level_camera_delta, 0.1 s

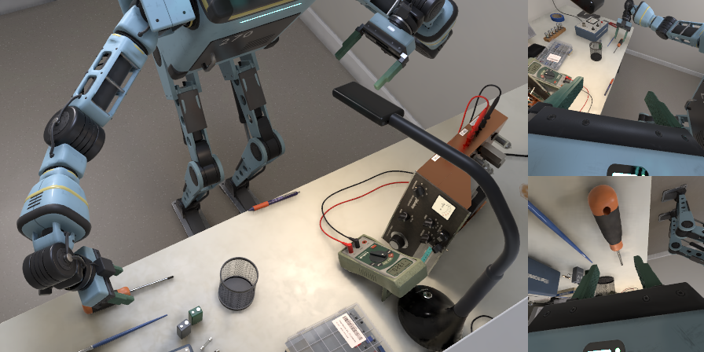R -177 1192 572, 51 82 24, -44 0 90, 62. L 311 931 1000, -64 49 -59, -66 3 75, 110. Camera 1259, 8 80 59, 99 -10 0

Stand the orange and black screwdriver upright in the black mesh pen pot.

R486522496499500500500 L500500500
